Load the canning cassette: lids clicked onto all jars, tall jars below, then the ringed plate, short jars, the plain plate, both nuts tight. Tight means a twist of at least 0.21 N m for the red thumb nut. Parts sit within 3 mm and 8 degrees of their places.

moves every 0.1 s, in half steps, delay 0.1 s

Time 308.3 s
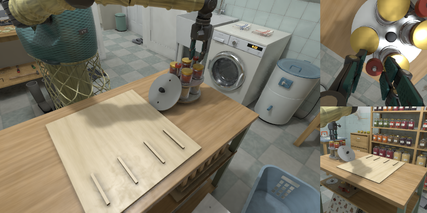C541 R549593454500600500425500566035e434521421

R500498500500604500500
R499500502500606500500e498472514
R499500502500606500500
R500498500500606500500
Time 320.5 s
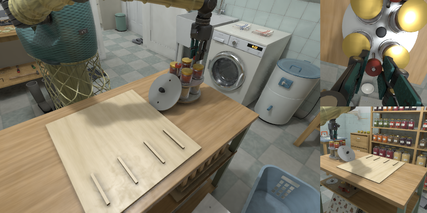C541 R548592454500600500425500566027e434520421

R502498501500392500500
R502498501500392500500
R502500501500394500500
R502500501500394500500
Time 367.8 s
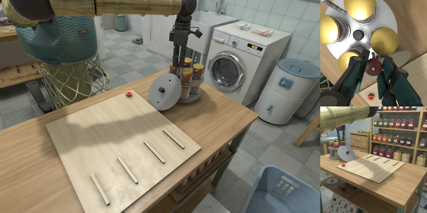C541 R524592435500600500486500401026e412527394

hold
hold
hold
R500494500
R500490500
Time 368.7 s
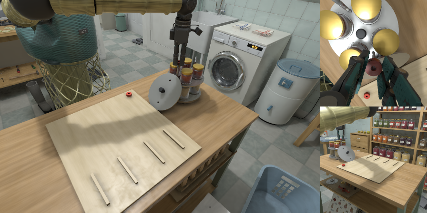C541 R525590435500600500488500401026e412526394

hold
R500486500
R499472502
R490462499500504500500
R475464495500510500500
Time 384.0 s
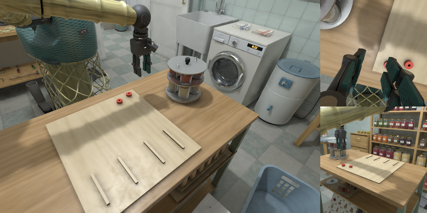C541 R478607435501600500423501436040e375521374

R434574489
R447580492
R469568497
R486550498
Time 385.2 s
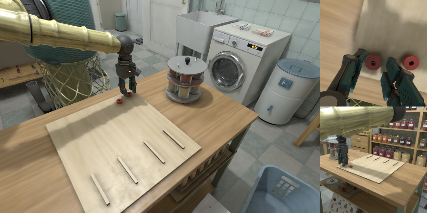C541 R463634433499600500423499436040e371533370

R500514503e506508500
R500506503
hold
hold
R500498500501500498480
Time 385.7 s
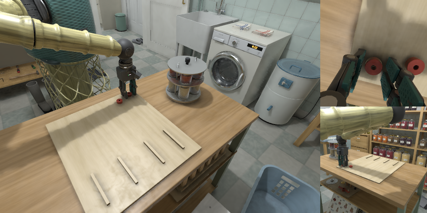C541 R463636433499600500423499436040e372534370

hold
hold
hold
R500496503
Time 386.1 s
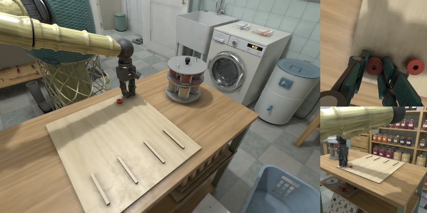C541 R463636433500600501423500436027e371534370

R499476502
R500452500499500502504
R500424500
R502404501
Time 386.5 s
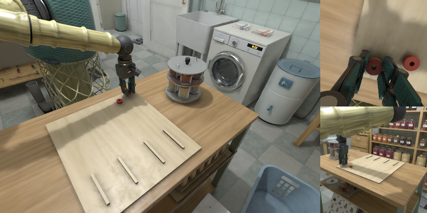C541 R463628433500600500423500436027e369529370

R503394503500498500500
R510394503500496500500e485458508
R529402506500492500500e506462515
R551412511499486502500e532466521
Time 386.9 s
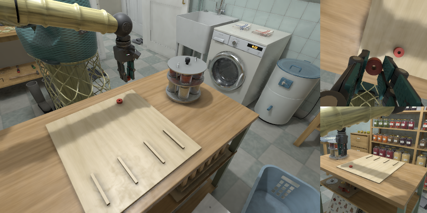C541 R465606434501600500425501434027e366519372

R573430519499480502500e556472529
R587450524500476500500
R597466524500474500500
R602476525498472499500
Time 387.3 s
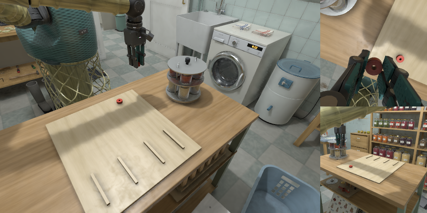C541 R481592438499600500436500423027e381515379

R604480525500472497500
R602480525500472497500
R602478525500472497500
R602478525498470499500
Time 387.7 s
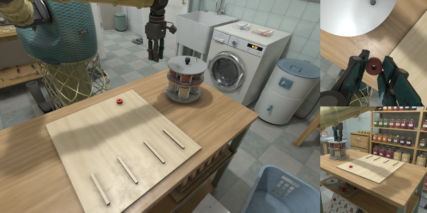C541 R504587443499600500454500411027e400515390

R602480525498470499500
R604480525500472497500
R603480524500472497500
R602480525500472497500
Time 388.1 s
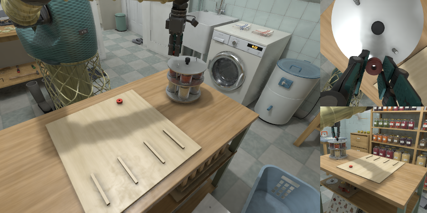C541 R526582448499600501474501403027e418518403

R602484525497472497500
R599490523497474497500
R577502517498478496500
R551512511500486497500
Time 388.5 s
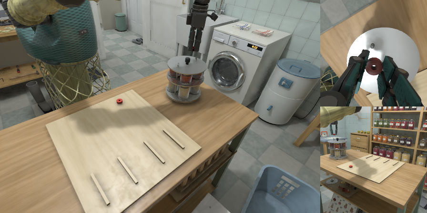C541 R547579453499600501494501400027e433522420

R523508504500494497500
hold
R498500499498500499500
hold
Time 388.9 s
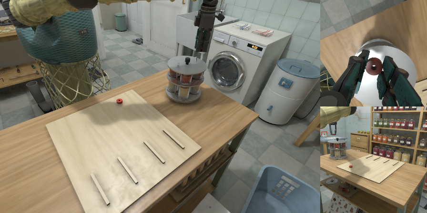C541 R552581454500600500499500400027e435524422

hold
hold
R489510501
R479520500
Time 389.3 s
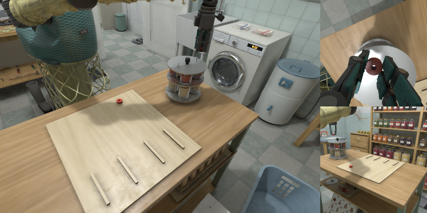C541 R551582454500600500499500400027e435524421

R482528500
R489526501
R496518502
hold
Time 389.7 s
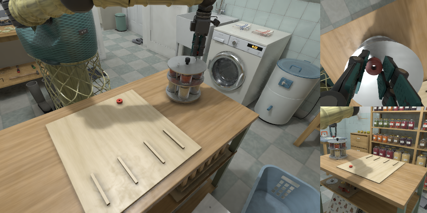C541 R548587454500600500499500400027e433526418

hold
hold
hold
R500504500
R500508500
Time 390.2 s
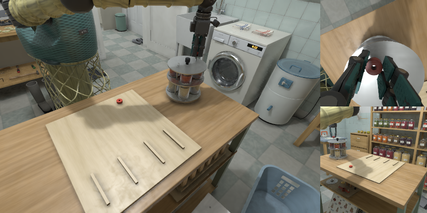C541 R548587454500600500499500400027e433526418

R500510500
R500512500
R500512500
R500510500
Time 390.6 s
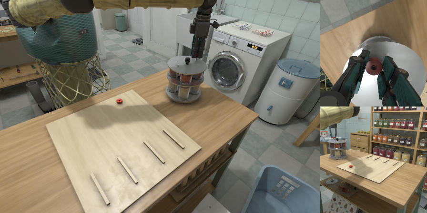C541 R548589454500600500499500400027e433527418

R499510502
R499512502
R500512500
R500510500
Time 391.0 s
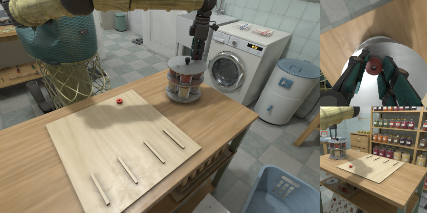C541 R548592454500600500499500400027e434528417

R500508500
hold
R500500500
hold
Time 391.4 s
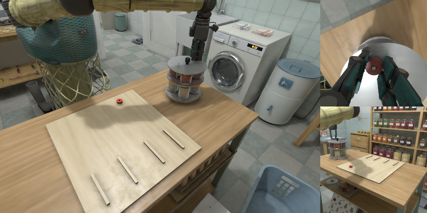C541 R548592454500600500499500400027e434528417

hold
hold
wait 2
R500502500500542500500
R500502500500584500500
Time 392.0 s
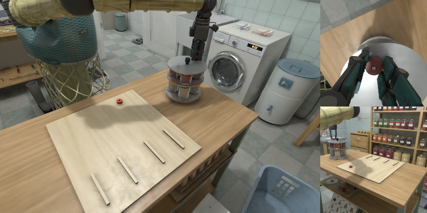C541 R548592454500600500486500401027e434528417

R500502500500600500500
R498504499500602500500
R498504499502602501500
R498504499502602501500
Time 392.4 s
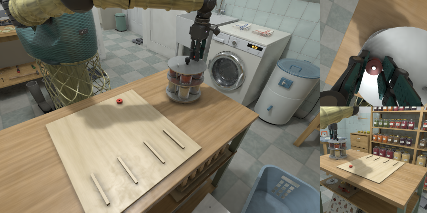C541 R548592455500600500422501437027e433524419

R498504499502604501500
R498504499499606502500
R497504497499606502500
R496504499499606502500e500474513
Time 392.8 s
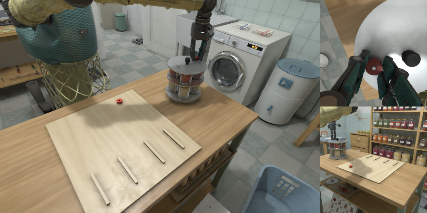C541 R548592455501600500401501511027e433520421

R496504499502606501500
R496504499502608501500
R496504499500608503500
R496504499500606503500e500472521
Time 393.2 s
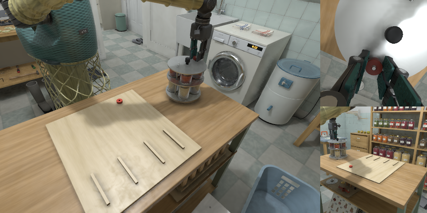C541 R549592454501600501439500579027e433515423

R494504500500606503500
R494504500500608503500
R494504500500608503500
R494504500500606503500
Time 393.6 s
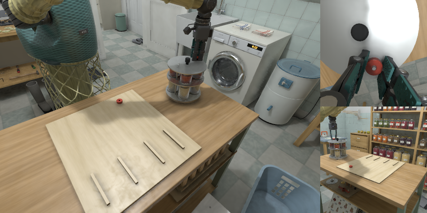C541 R549592454501600501515499599027e433509428

R494504500500606503500
R494504500500606503500
R494504500500606503500e504470532
R496504502500608503500
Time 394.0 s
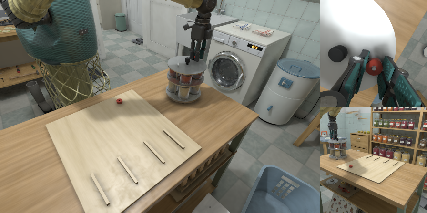C541 R548592454501600501581499558027e433504433

R496506502499608502500
R496506502497606503500
R496506502500606503500
R497506500500606503500
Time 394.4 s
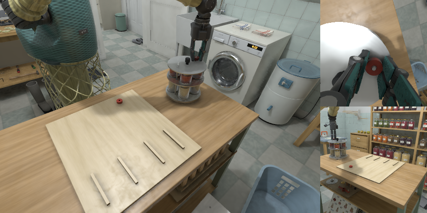C541 R548592454501600500598499481027e434498439

R497506500500592503500e506490521
R497504500500572503500e502508491
R497504500500544503500e500516482
R497504500500518503500
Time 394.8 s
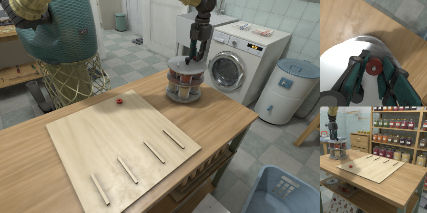C541 R548592454501600500575499433027e434498440

hold
hold
R500500500500500500500
hold
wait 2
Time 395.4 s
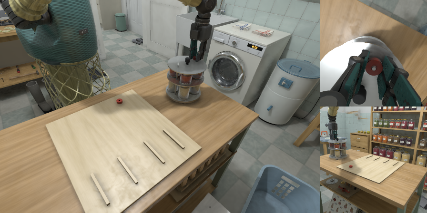C541 R548592454501600500573500432027e434498440

R500500500500500500510
R500500500500500500509
hold
hold
R499500502500492500500
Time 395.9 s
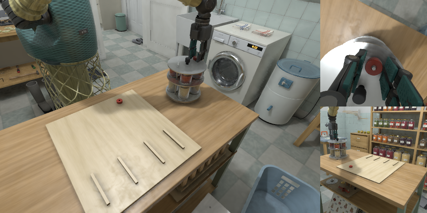C541 R548592454501600500573500432036e434498440

R499502502500456500500
R497504500500418500500
R498504499499402502500
R500500500499398502500
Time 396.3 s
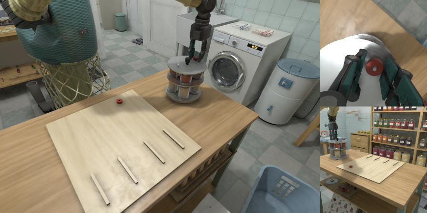C541 R548593454500600500594500467036e434502435

R500500503500398500500
R499500502500398500500
R498500499500398500500e498524477
R500498500500398500500
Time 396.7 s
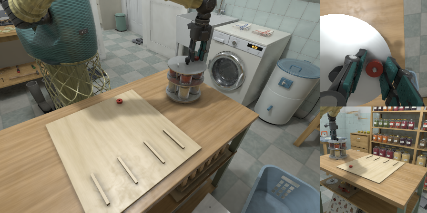C541 R548593454500600500591500542036e433508429

R502500501500398500500
R500500500500398500500
R500500500500398500500
R499500502502398501500
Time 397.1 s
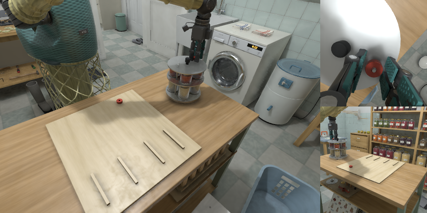C541 R548593454500600500535500594036e433514425

R500500503500398500500e500520487
R502500501500398500500
R500500500500398500500
R500500500500398500500
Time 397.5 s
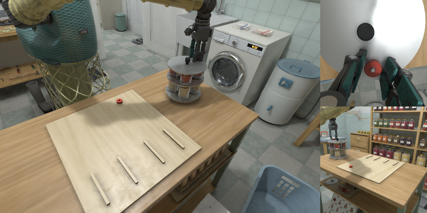C541 R548593454500600500460500592036e433518422

R500500500500396500500
R499500502500398500500
R499500502500398500500
R500500500500398500500
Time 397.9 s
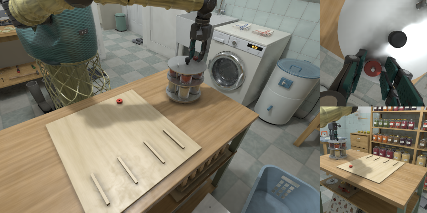C541 R548593454500600500407500537036e433523419

R500498500500398500500
R500500500500398500500
R500500500500398500500e501512496
R502500501500400500500
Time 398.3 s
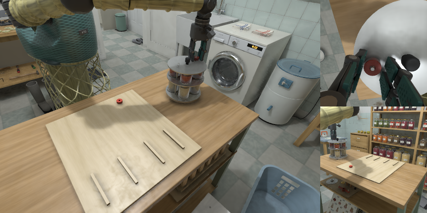C541 R548593454500600500408500462036e433527418

R500500503500416500500
R499500502500438500500
R500500500500466500500
R500500500
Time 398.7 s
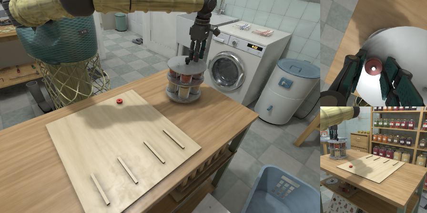C541 R548593454500600500442500418036e434529417

hold
R500498500498502499484
hold
R499500502500500500500
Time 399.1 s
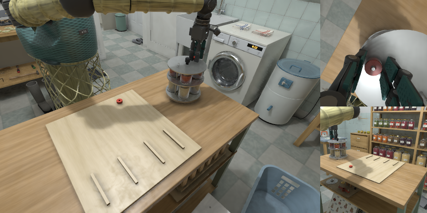C541 R548593454500600500443500418028e434529417

hold
R497500500500508500500
R497500500500544500493
R497500500502582501504
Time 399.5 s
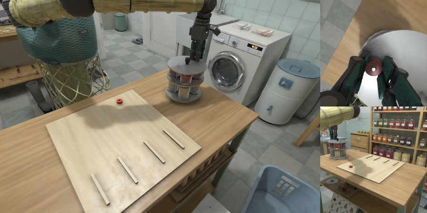C541 R548593454500600500438500421026e434528417

R497500500502598501500
R497500500500602500500
R497500500500604500500
R497500500502604501500
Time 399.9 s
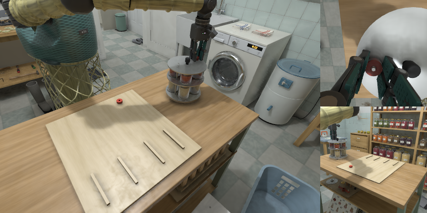C541 R548593454500600500402500482026e434525419

R497500500502604501500
R497500500500604500500
R497502500499604502500
R496502499502604501500
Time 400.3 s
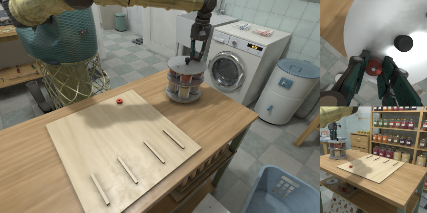C541 R548593454500600500417500556026e433521420

R496502499502604501500e497470513
R496502499500604503500
R497502500499604502500
R497502500499604502500
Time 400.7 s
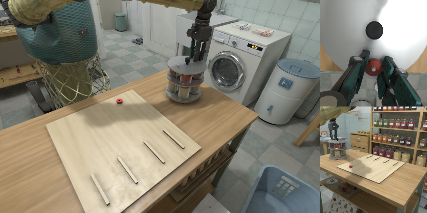C541 R548593454501600500480500598026e433515423

R496502499500604503500
R496502499500604503500
R496502499500604503500
R496502499499604502500
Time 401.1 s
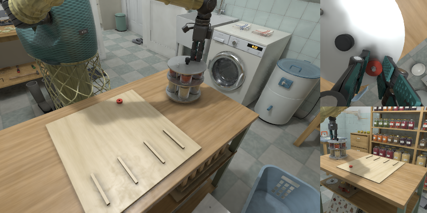C541 R548593454500600500554499584026e433511427

R496502499499604502500
R496502499502604501500
R496502499502606501500
R496502499499606502500
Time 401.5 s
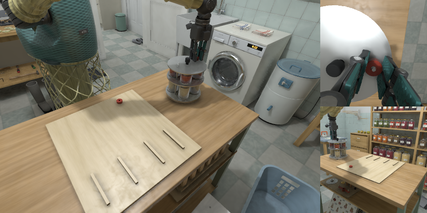C541 R548593454501600501597499522026e433505431

R496504499499604502500
R496504499500600503500e503472534
R496504499500584503500
R496504499499564502500
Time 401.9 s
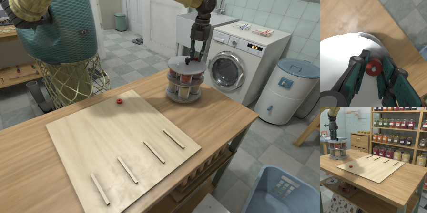C541 R548593454501600501587500450026e434500437

R496504499499536502500
hold
hold
R500500500500500500500
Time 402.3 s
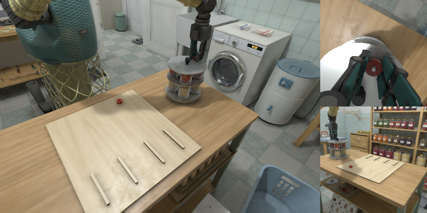C541 R548593454501600500574500433026e434498439

hold
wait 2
R498500499500500500510
hold
hold
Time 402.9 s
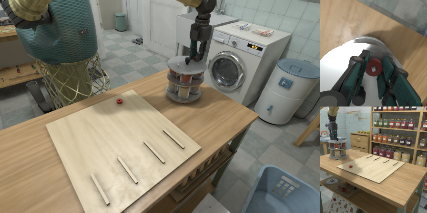C541 R548593454501600500574500433036e434498439

hold
R500500503500498500500
R499500502499466502500
R497502500499426502500
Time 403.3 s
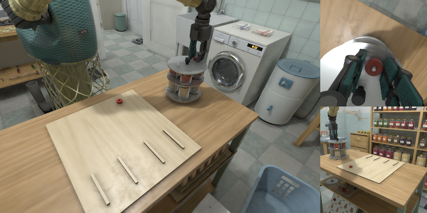C541 R548593454501600500580500440036e434499438

R498502499499404502500
R500500500500398500500
R500500503500398500500
R499500502500398500500
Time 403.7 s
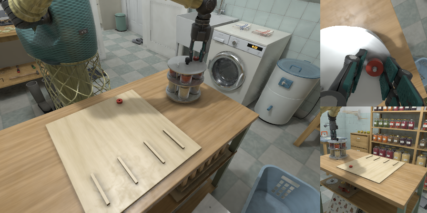C541 R548593454500600500599500511036e433505432

R500500500500398500500e500524479
R500500500500398500500
R500500503500398500500
R500500500500398500500
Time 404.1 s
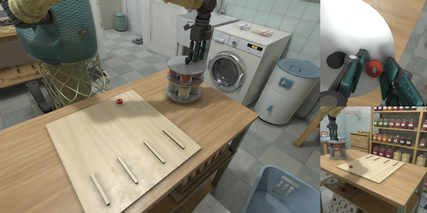C541 R548593455500600500564500577036e433511427

R500500500500398500500
R500500500500398500500
R499498502500398500500
R499500502500398500500e500520487
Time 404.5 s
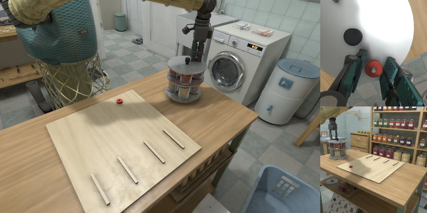C541 R548593454500600500492500600036e433516423

R500500500500398500500
R502500501500398500500
R500500500500398500500
R500500500500396500500
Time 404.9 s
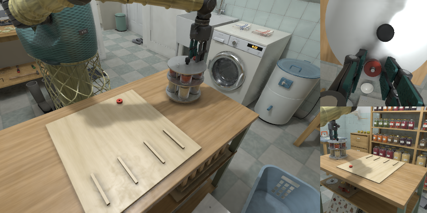C541 R548593454500600500424500565036e433521420

R499500502500396500500
R500500500500398500500
R500500500500398500500
R500500500500398500500
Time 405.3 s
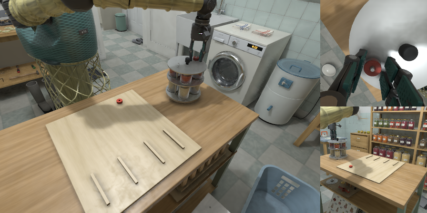C541 R548593454500600500400500493036e433526418

R500500500500398500500
R502498501500400500500e501508498
R500500503498414499500
R499500502498434499500
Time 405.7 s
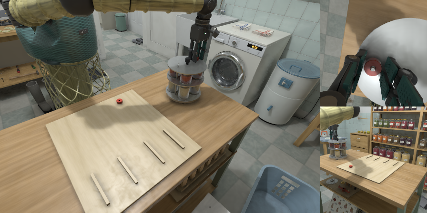C541 R548593454500600500430500429036e434528417

R500500500500460500500
R500500500
hold
R499500502500500500484
